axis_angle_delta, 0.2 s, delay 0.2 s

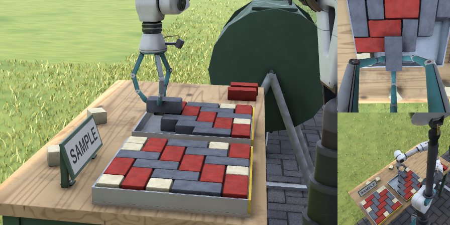R 488 -274 83, -5 1 -100, 66 75 -3, 49, tips 0 -33 198, 29 16 199, -23 13 198. Base. Camera 502 1377 518, -3 -96 -28, -100 3 2

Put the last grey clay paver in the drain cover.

position: 0.0 0.0 -2.8; rotation: 0.42 0.90 -0.09 0.1; gripper: 3.4; thumb: 0.1 2.5 -0.7; index: -3.0 -2.8 -1.4; middle: 1.4 -1.0 -0.4
base: 0.0 0.0 0.0
